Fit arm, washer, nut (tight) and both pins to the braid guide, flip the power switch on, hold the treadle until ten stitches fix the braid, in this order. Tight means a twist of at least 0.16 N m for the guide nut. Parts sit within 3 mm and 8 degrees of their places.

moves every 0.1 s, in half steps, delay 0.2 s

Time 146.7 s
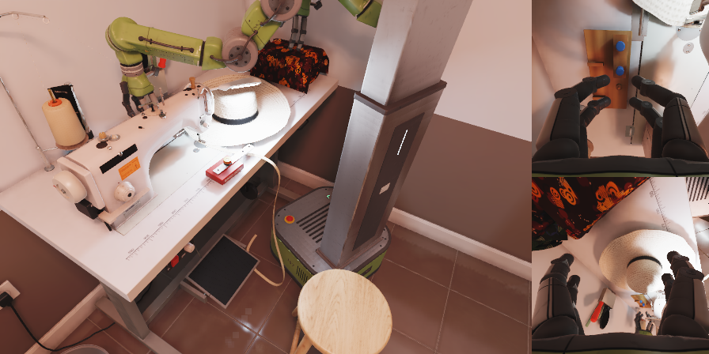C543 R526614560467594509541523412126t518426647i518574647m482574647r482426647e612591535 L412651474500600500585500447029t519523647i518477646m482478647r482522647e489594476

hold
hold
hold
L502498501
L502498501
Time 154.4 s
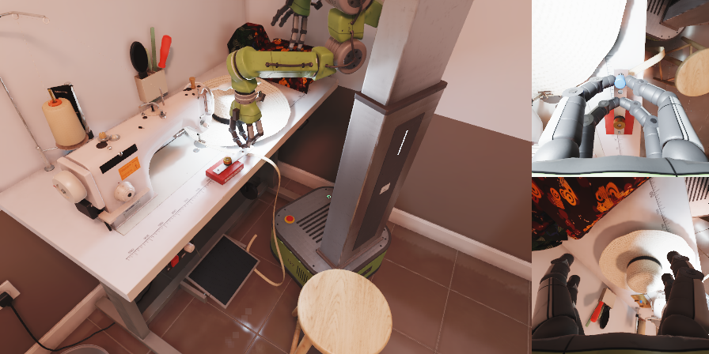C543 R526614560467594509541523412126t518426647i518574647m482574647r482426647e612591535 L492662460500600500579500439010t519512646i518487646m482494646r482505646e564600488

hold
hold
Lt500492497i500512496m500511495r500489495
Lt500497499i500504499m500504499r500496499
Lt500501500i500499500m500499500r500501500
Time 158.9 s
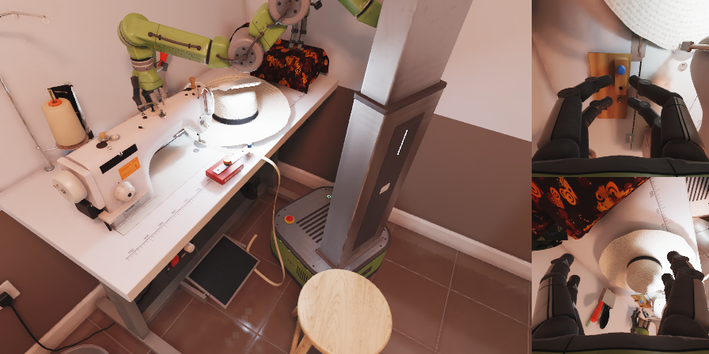C543 R525614560467594509541523412126t518426647i518574647m482574647r482426647e612591535 L417652484501600499584499446021t519519647i518481646m482481647r482519647e494596479

hold
hold
hold
hold
L502516499
L505532497
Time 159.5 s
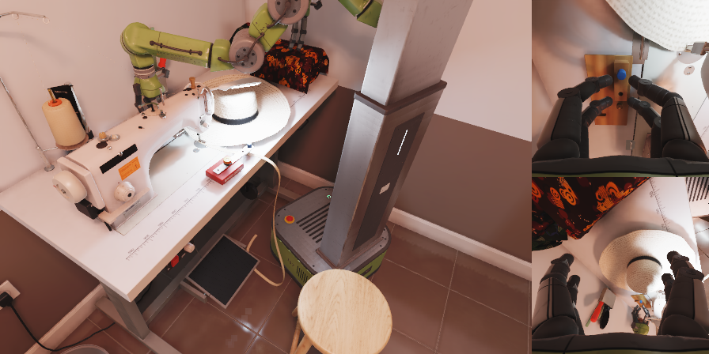C543 R526614560467594509541523412126t518426647i518574647m482574647r482426647e612591535 L417656484500600500584500446021t519519647i518481646m482481647r482519647e494596479

L505532497
L502524499
L502512501
L502502501
hold
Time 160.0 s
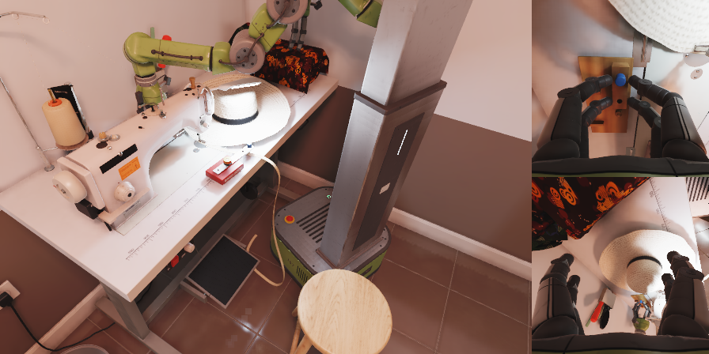C543 R526614560467594509541523412126t518426647i518574647m482574647r482426647e612591535 L418662483501600500584499446021t519519647i518481646m482481647r482519647e494597479

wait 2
Lt500497500i500502500m500503500r500497500
Lt500495500i500505500m500505500r500495500
Lt500495500m500505500r500495500
Lt500495500i500505500m500505500r500495500
Lt500495500i500505500m500505500r500495500
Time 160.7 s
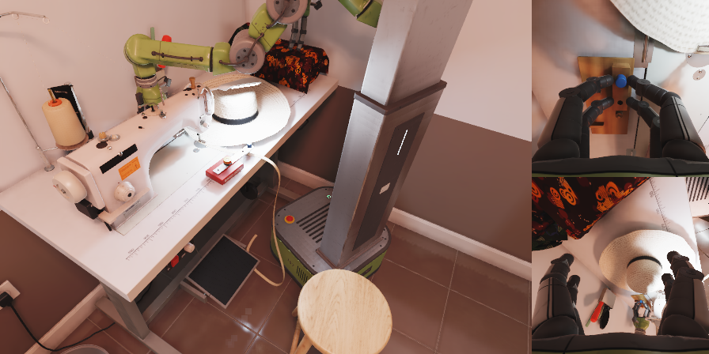C543 R526614560467594509541523412126t518426647i518574647m482574647r482426647e612591535 L417663484500600500584500446016t519515647i518484646m482484647r482516647e494597479

L502498499t499500500i500499500m500502500r500499500
Lt500496498i500507497m500507497r500493497
Lt500492496i500513494m500513494r500487494
Lt500488495i500518493m500518492r500482492
Li500517493
Lt500489495
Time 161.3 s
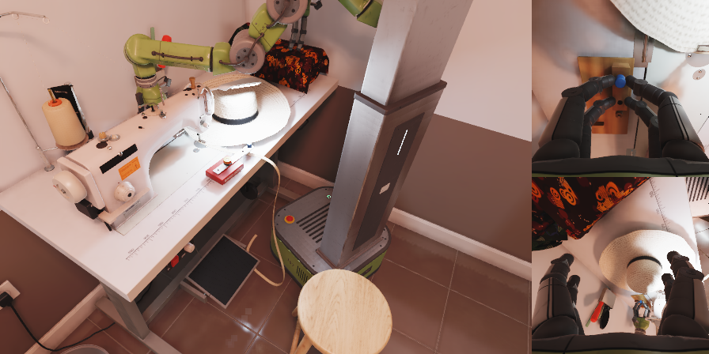C543 R526614560467594509541523412126t518426647i518574647m482574647r482426647e612591535 L417663483500600500584500446011t518513647i518486646m482486647r482514647e494597479

hold
L502494499
L502472501
L500446500
L502430501499500502500
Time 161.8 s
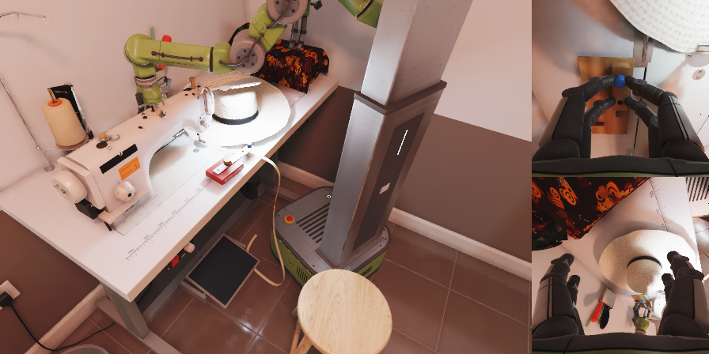C543 R526614560467594509541523412126t518426647i518574647m482574647r482426647e612591535 L418663483501600500584500446010t519512646i518486646m482486647r482514647e494597479

L504422499499500504500
L505408497499502510500
L506396495501502517500
L506390494500502519500
L509388492500502521500
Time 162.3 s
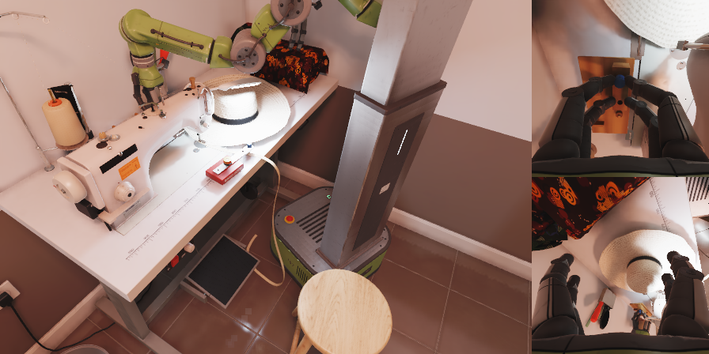C543 R526614560467594509541523412126t518426647i518574647m482574647r482426647e612591535 L418644483496600500584503445010t519512646i518486646m482486647r482514647e496596479

L516390488501502523500
L527396479499502523500
L545412462497502516500
L562430448495502509500
L576456437493502502500
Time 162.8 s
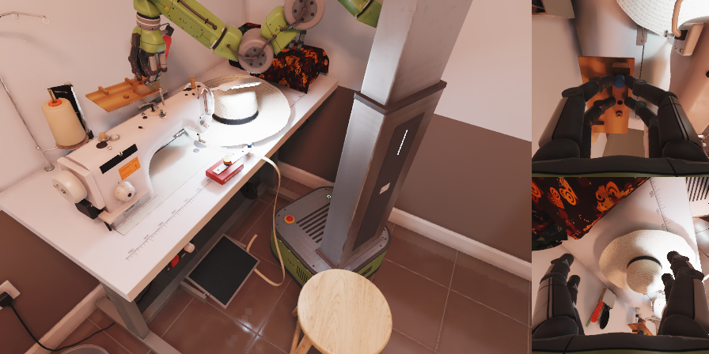C543 R526614560467594509541523412126t518426647i518574647m482574647r482426647e612591535 L420616480476597501580520444010t519512646i518486646m482486647r482514647e501596478

L584476432492500498500
L588490431491500495500
L588496431492500493500
L588502431492500493500
L591510434491500495500
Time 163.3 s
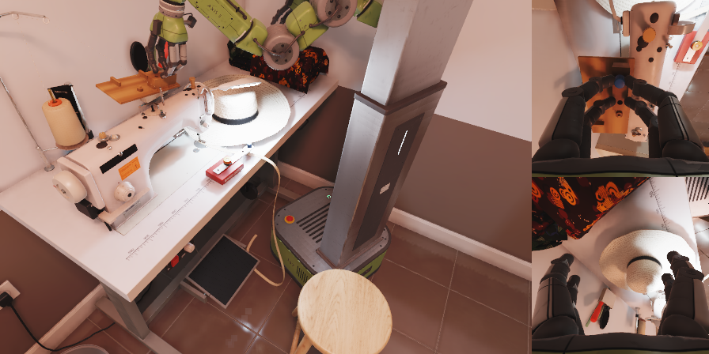C543 R526614560467594509541523412126t518426647i518574647m482574647r482426647e612591535 L440605464474596496579519442010t519512646i518486646m482486647r482514647e518591474

L591524442492502493500i500515494m500510495r500493497
L590540452494502492500
L583560473500500487500t500492497i500514494m500511495r500492496
L574578491503500482500
L560590508506502481500
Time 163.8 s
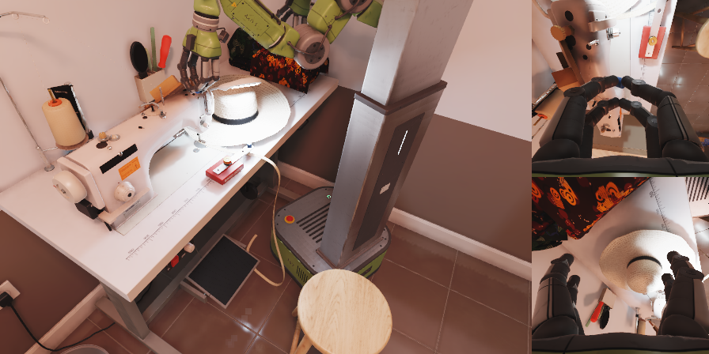C543 R526614560467594509541523412126t518426647i518574647m482574647r482426647e612591535 L463610448478597491579512440003t519508644i518489645m482493644r482505643e536592477

L551594518507502483500i500515493
L545596522507502485500
L545596522507502485500
L542594521506502487500
L536588519505500489500
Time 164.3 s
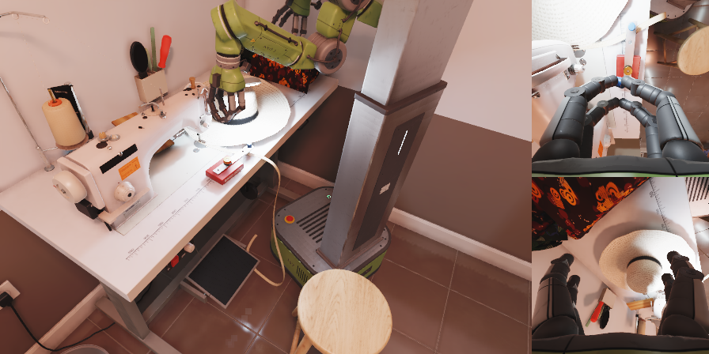C543 R526614560467594509541523412126t518426647i518574647m482574647r482426647e612591535 L480634450492600496579504439003t519508645i518489646m482493644r482504643e549599484

L522572511
L507552504
L500526500
hold
L502500499
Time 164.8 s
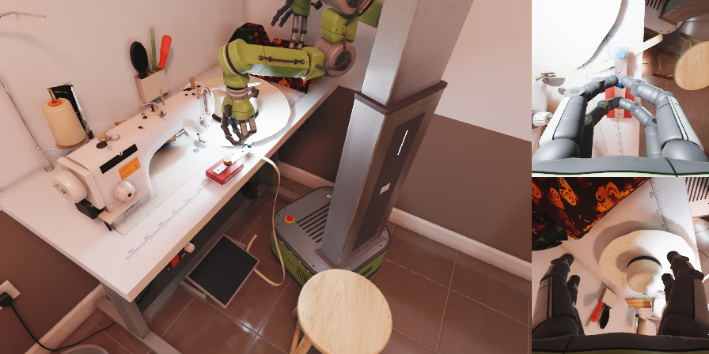C543 R526614560467594509541523412126t518426647i518574647m482574647r482426647e612591535 L487655454500600500579500439003t519508645i518489646m482493644r482504643e556601487

hold
hold
L502482501
L500466500
L500464500
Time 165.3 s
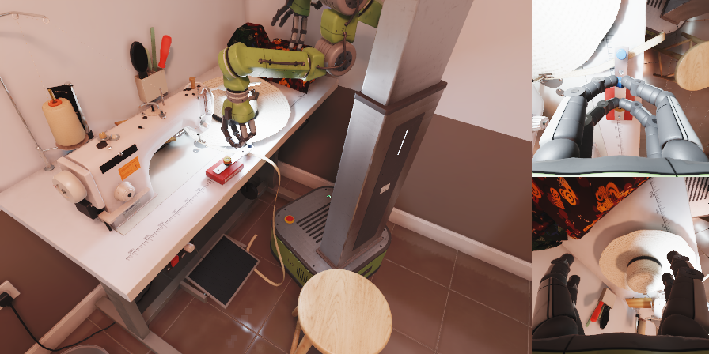C543 R526614560467594509541523412126t518426647i518574647m482574647r482426647e612591535 L487656454500600500579500439003t519508645i518489646m482493644r482504643e556601487

L500470500
L500482500
hold
hold
hold
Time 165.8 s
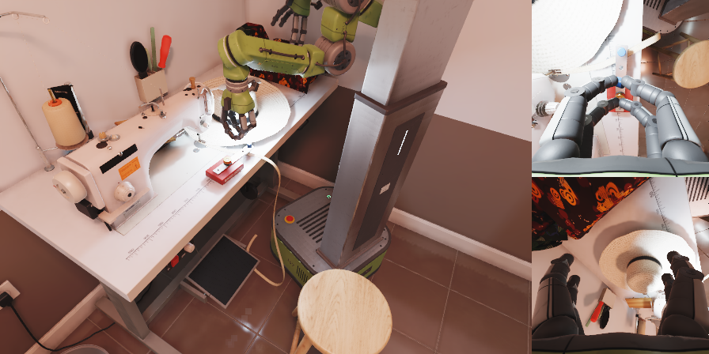C543 R526614560467594509541523412126t518426647i518574647m482574647r482426647e612591535 L487649454500600500579500439003t519508645i518489646m482493644r482504643e556601486

L502498499 B497498501
B490491506
B479481512
B468471517
B461465520
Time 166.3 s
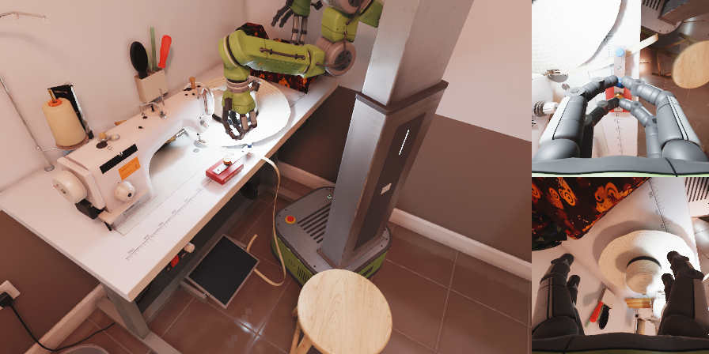C543 R526614559467594509542523412126t518426647i518574647m482574647r482426647e613591535 L489649453500600500580499439003t519508645i518489646m482493644r482504643e558600486

B457461522
L504498499 B456460523
B458462522
B464468520
B473476515
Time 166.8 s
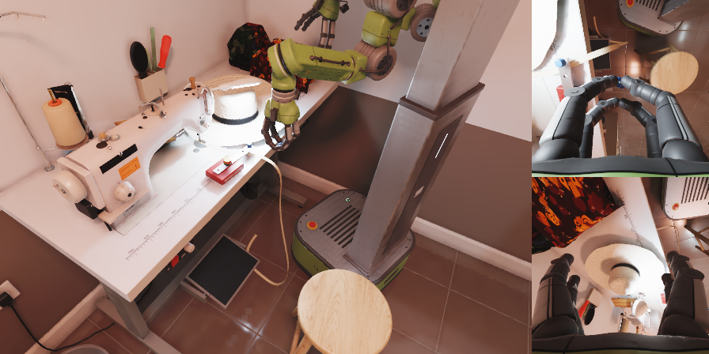C543 R551613549466594507548524416126t518426647i518574647m482574647r482426647e638591532 L521648440500600500584500446003t519508645i518489646m482493644r482504643e585600479

B483485509
hold
Lt500494498i500516492
hold
hold
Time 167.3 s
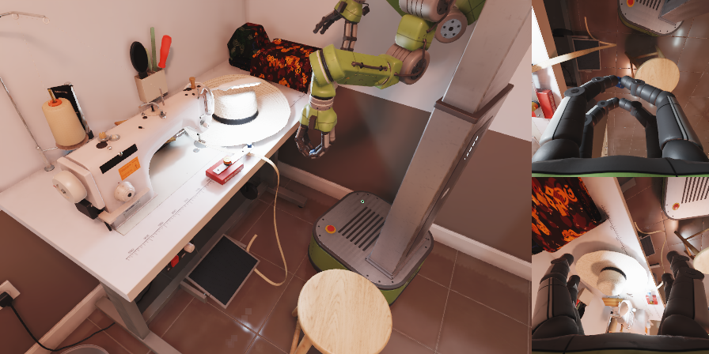C543 R565613544466594505552524418126t518426647i518574647m482574647r482426647e652591531 L540648433499600500586501450003t519508645i518489646m482493644r482505643e603601475

Lt500492497i500516492m500512495r500491496
hold
hold
hold
hold
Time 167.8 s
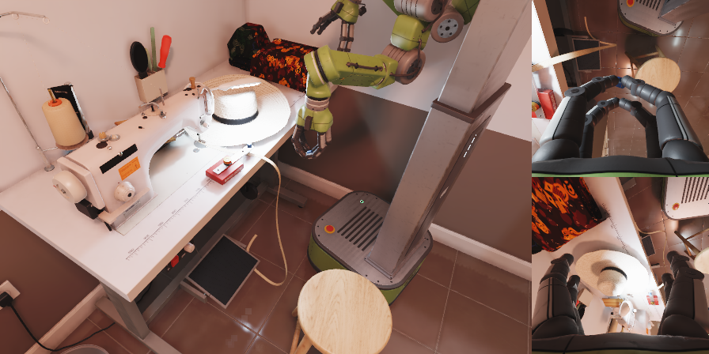C543 R563614544466594505552523418126t518426647i518574647m482574647r482426647e651591531 L538649434500600500586500450003t519508645i518490646m482493645r482505643e602600475

hold
L491498503497508497500
L484496505495516496500
L477494508492524493500
L471494512490530491500
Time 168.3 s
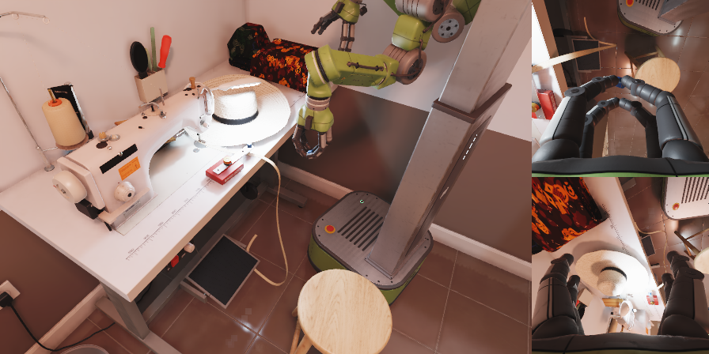C543 R563614544466594505552523418126t518426647i518574647m482574647r482426647e652591531 L538649434501600499585499448003t519508645i518490646m482494645r482505643e602601474

L467494513488534490500
L465494512488534490500
L465494512488534490500
L465492512490534491500
L467492513490534493500
